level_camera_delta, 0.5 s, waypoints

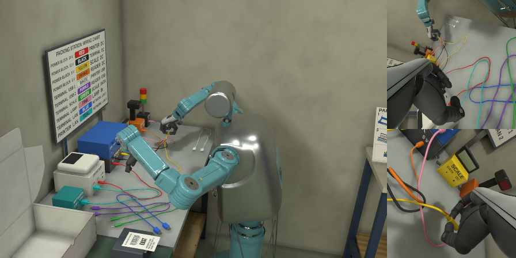R -99 900 2001, 8 98 19, -93 0 37, 1, tips 18 34 106, 19 56 109, 6 45 63. L -220 777 1381, -26 96 6, -20 0 -98, 12, tips 18 -28 106, 18 -66 107, 7 -43 74. Base. Camera 974, 2 40 92, 100 -4 0

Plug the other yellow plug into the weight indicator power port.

R447438514505430500499t501507497i501492496m500500500 L500500500500500500501t500499500i500499500m500500500 B500500500
